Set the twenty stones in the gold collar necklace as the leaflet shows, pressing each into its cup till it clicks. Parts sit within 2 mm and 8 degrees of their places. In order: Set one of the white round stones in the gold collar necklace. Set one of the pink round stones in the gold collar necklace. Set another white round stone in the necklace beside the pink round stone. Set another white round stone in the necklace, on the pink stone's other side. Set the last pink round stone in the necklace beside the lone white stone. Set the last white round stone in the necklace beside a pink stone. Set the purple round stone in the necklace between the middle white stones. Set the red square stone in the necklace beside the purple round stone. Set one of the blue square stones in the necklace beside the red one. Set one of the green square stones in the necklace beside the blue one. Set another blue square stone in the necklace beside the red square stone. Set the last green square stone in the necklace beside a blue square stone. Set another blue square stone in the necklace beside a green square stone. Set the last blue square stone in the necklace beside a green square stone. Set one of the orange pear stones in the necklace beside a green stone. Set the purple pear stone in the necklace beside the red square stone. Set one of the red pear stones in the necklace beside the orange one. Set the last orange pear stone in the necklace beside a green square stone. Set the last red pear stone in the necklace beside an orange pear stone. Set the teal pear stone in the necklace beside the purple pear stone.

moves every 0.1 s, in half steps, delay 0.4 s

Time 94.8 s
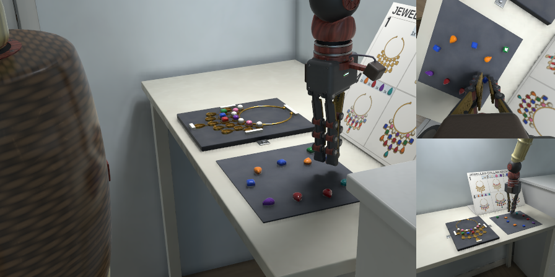C523 R551602479500600500568500574014e504442451

R429494594502488500500
R429496594502488500500
R429496594502488500500
R429496594502488500500
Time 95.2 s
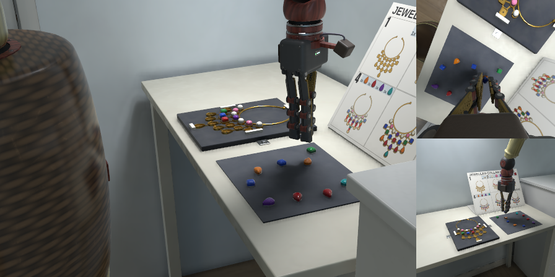C523 R539598495500600499563501578014e495439461

R429496594502488500500
R429496592501488502500
R435496583501488502500
R447496570502490500500
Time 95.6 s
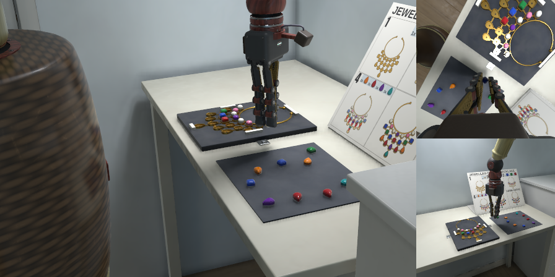C523 R525598515501600499556500583014e485440473

R462496549502494500500
R477494529502496500500
R489496510
R496496501
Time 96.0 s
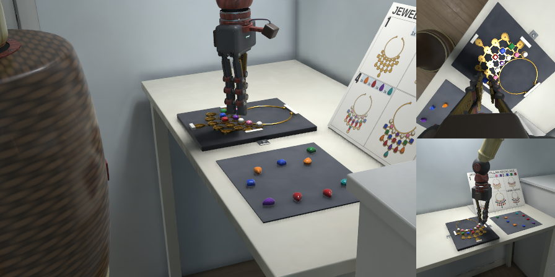C523 R512598532500600499549501587014e477442482

hold
hold
hold
hold
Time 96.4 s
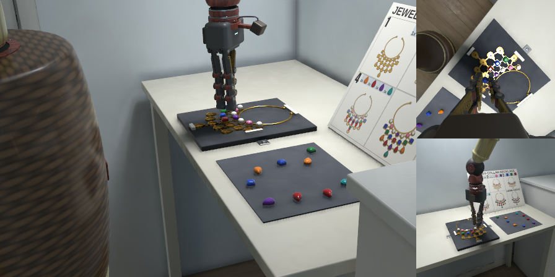C523 R508598537500600500547500588014e475443484

hold
R501512496
R501526496
R501530496
R502520500
R499516498
R499514498
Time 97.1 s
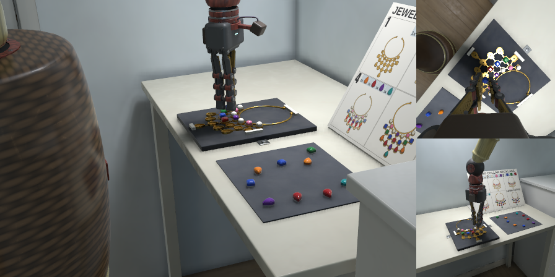C523 R508601536500600499547501588014e475445485

R499512498
R499508498
R499504498
R499502498
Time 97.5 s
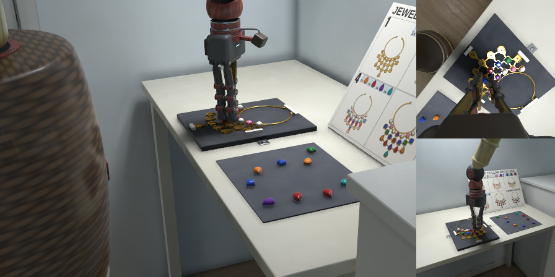C523 R509605537500600499547500588014e476449486

hold
hold
R499508498
R499516498
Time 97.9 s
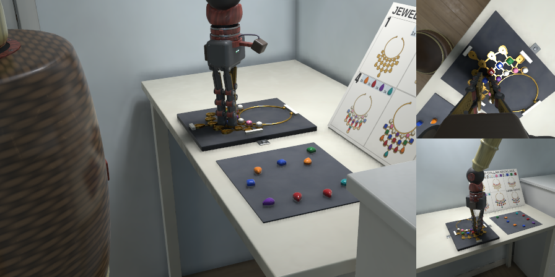C523 R509608537500600500547500588014e476450487

R499516498
hold
hold
R499506498
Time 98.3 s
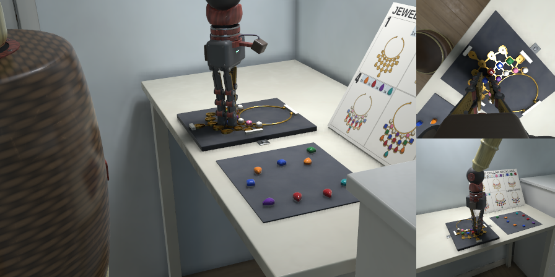C523 R509608537500600499547500588014e476451487

R500500498500500500510
R500498498500500500504
hold
hold
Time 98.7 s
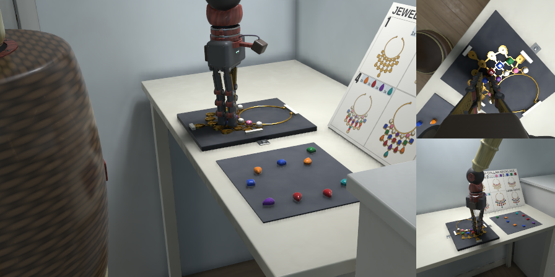C523 R509608537500600499547501588014e476451487

hold
hold
R497494495
R497480495
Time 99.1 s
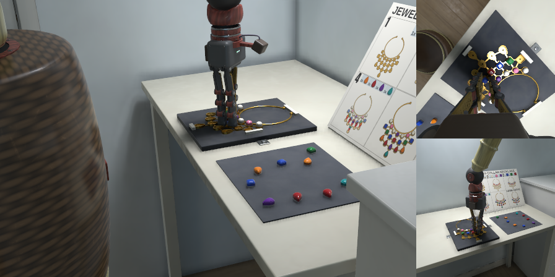C523 R509608537500600499547501588015e476451487

R501468494502502500503
R514462485502506500500
R528470469500514500500
R549476450500522500500
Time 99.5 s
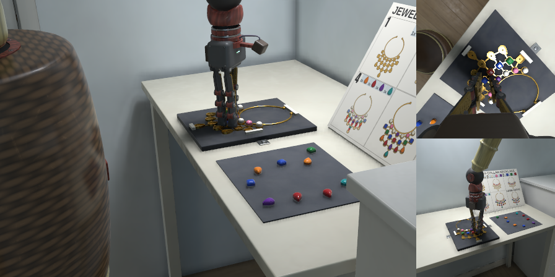C523 R509608537500600499547501588018e476450487

R569482434500530500500
R585488417500538500500
R591494410500542500500
R594502407500544500500
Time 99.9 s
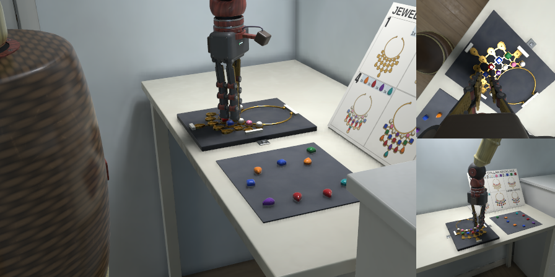C523 R513602533500600500553500585021e479445482

R593506409500542500500
R583510417498538500500
R570512430498532500500
R548512452499524498500
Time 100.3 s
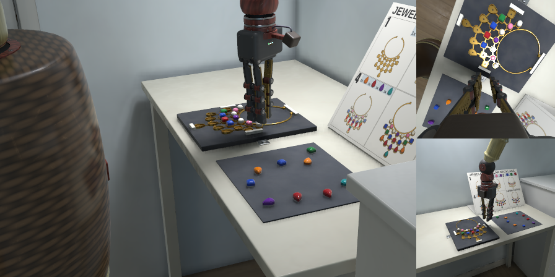C523 R530600517500600500574500567021e490444471

R530510468499514498500
R512504484499506498500
R503498495
hold
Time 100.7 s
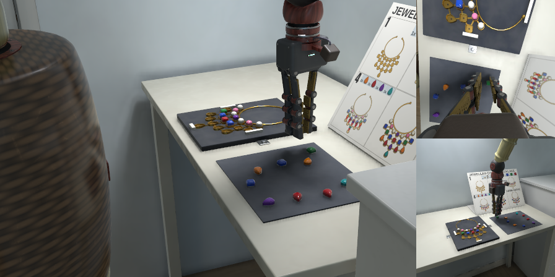C523 R547603501499600500589501546021e500447463

R499496498
R499498498
R499508498502492500500
R498516500502486500500
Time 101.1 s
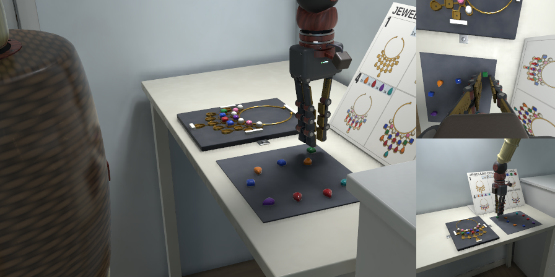C523 R549605499500600499591501542021e501448462

R496522499500488500500
R498520500
R499514498
R499506498
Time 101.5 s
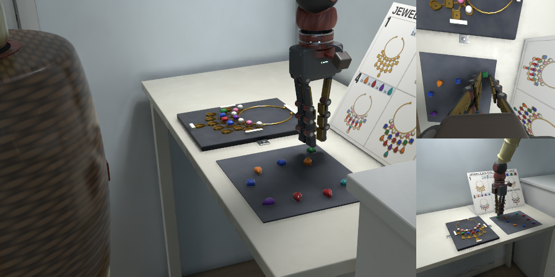C523 R549606499500600500589500545021e502450462

R499500498
hold
R500498498500500500479
hold
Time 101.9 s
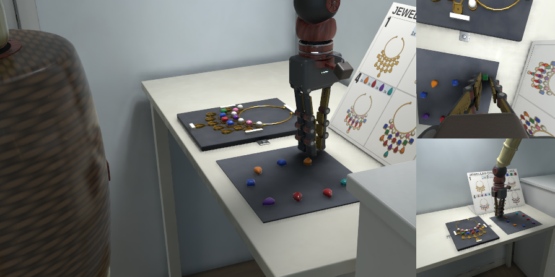C523 R549610499500600500587501549021e502453463

hold
hold
hold
hold
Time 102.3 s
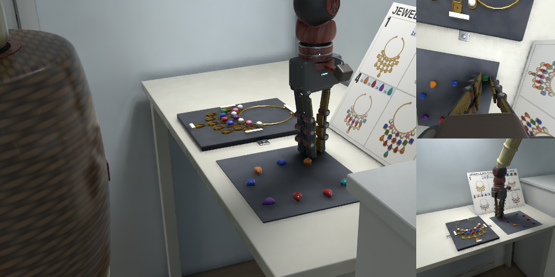C523 R549611499500600499587501549021e502453464

hold
R499496498
hold
hold
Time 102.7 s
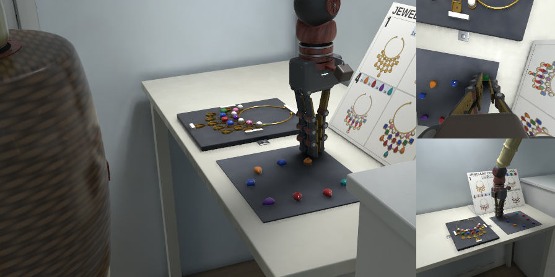C523 R549611499500600499587501549014e502453463

R499480498
R496462499
R488452507500502500500
R473456518500506500500
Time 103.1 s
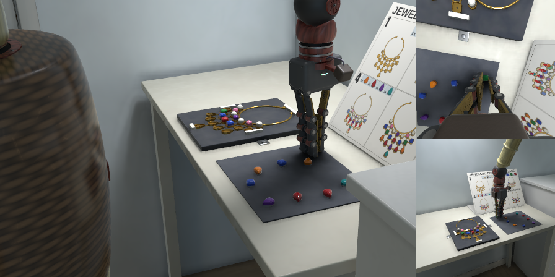C523 R549611499500600499587501549014e502453463

R454466537500508500500
R439474551500510500500
R424484562500512500500
R419490567502514500500
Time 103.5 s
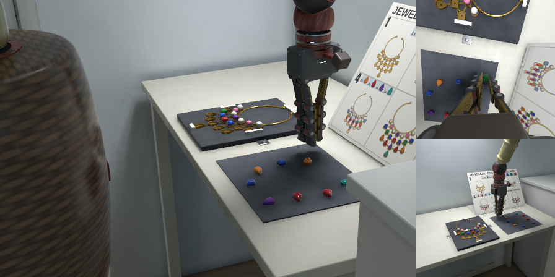C523 R546602502500600500589500546014e499446464

R414496568501514502500
R416498569501514502500
R426498561501514502500
R437500551502512500500
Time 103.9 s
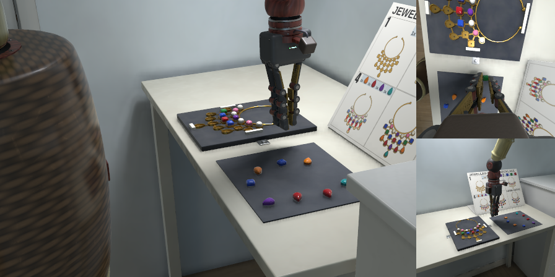C523 R533600513501600499592500540014e490443471

R455498535502508500500
R470498522502504500500
R488496509
hold
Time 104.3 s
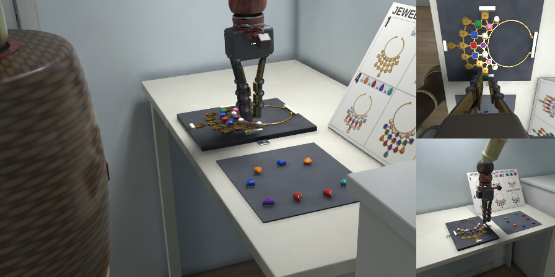C523 R517600526500600500595500531014e481443479

hold
hold
hold
hold
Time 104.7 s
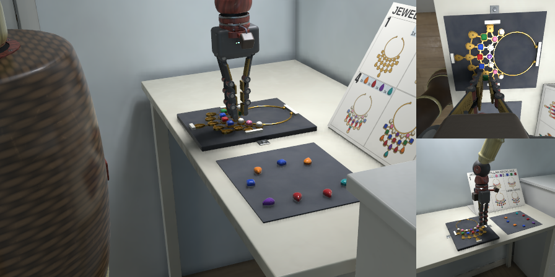C523 R513600530500600500596500529014e479443481

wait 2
R500512498
R500528498
R499532498
R499520498
R499510498
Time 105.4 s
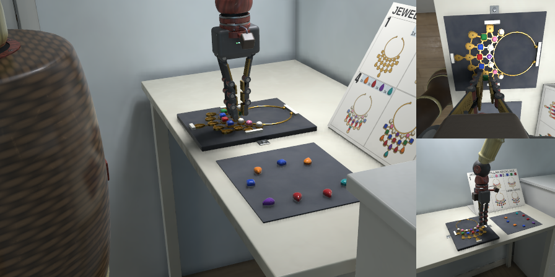C523 R514601530500600500596500529014e479444481

R499506496
R499504498
R499502498
R499500498
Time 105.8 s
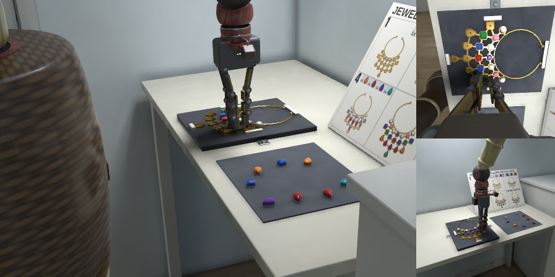C523 R514607530500600500596500529014e480448483

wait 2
R499508498
R499516498
hold
R499516498
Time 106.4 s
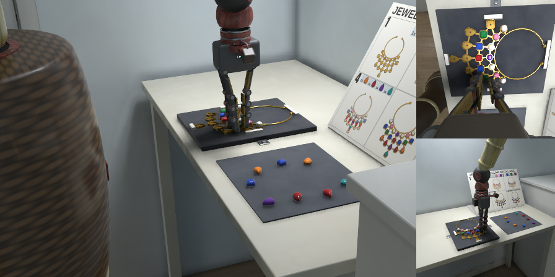C523 R514608530500600500596500529014e480449483

hold
hold
R499506498500502500500
R499500498500502500510
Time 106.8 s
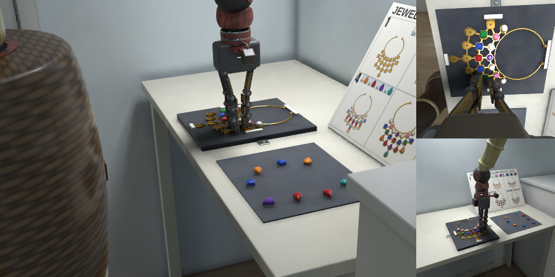C523 R514608530500600500596500529014e480450483

R499498498500500500504
hold
hold
R499494496
R497484495
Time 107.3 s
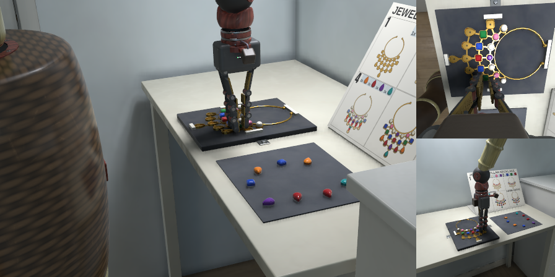C523 R514608530499600500596501528014e480450483

R497470493500502500500
R504462484500514500504
R512466468500528500500
R521476443500550500500
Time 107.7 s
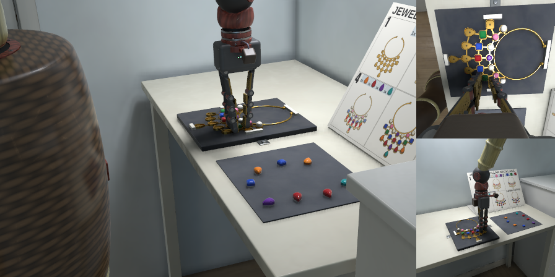C523 R514608530500600500596500529018e480449483

R529482427500568500500
R535488410500582500500
R537494402500590500500
R539502396500594500500
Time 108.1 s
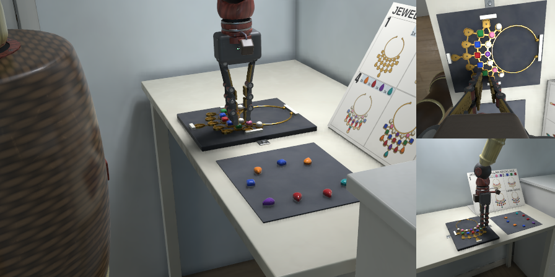C523 R516602524500600500600500510020e481443478

R538506400500592500500
R534512409500582502500
R530512425500570500500
R521510445498550500500
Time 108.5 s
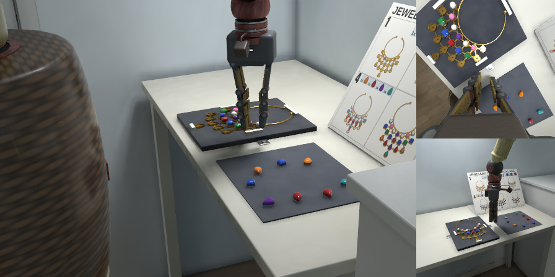C523 R523601507500600500590500457022e487438468

R511508463498532500500
R504504482498516500500
hold
hold
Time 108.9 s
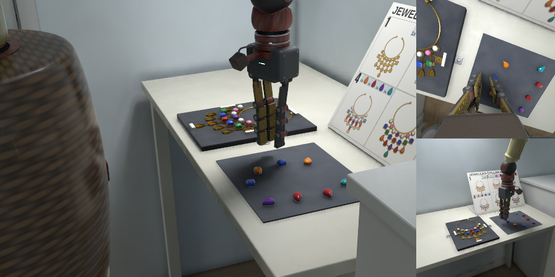C523 R530603490500600501554501416022e494439460

hold
R501506496500496500500
R503516497500492500500
R501522496
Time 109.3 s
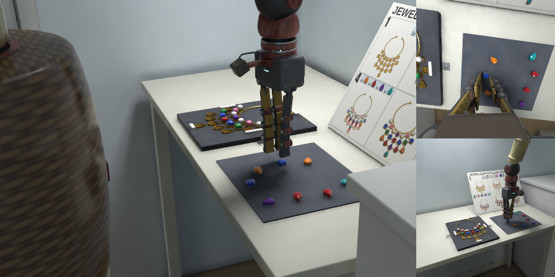C523 R531605487500600500545500411022e495440459

R500520498
R499514498
R499506498
R499502498
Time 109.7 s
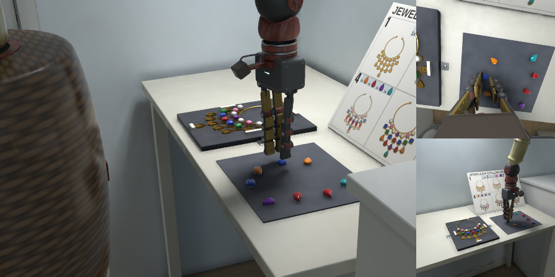C523 R531607487500600500548500412022e496442460

hold
hold
R500496498502500500478
Re510500509
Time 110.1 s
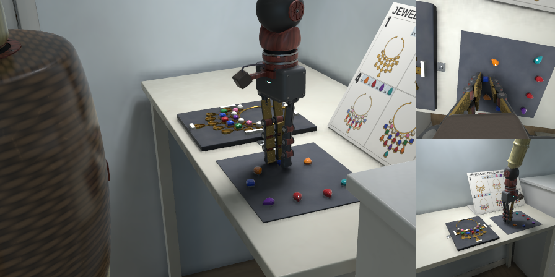C523 R531610487500600500548500412022e497444460

R499496498
hold
hold
hold
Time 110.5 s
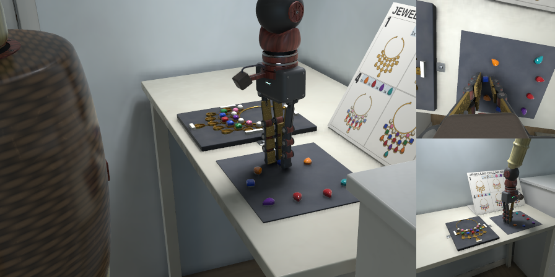C523 R531610487499600500548501412022e497444460

hold
hold
hold
hold
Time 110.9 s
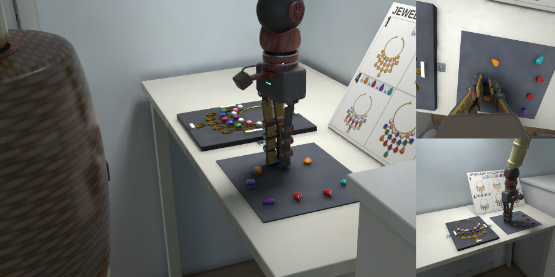C523 R531610487499600500548501412015e497444461

hold
hold
R499480498
R498464500500502498500
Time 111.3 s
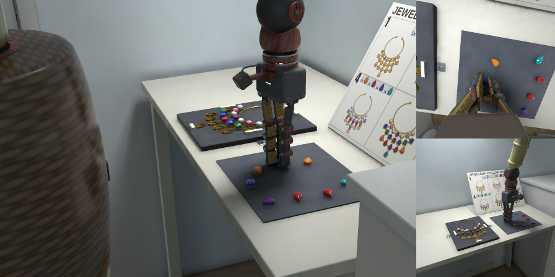C523 R531610487499600500548501412014e497444461

R494454515500510498500
R486458534500524500500
R480466561500542502500
R474476584500558502500
R467484605500570500500
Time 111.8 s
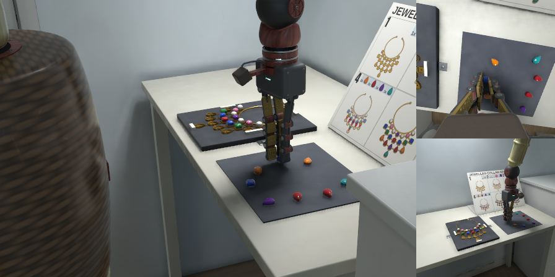C523 R531606488500600501547500412014e495440460

R465490615502578500500
R462494618502580500500
R462494618502582500500
R462494618502582500500
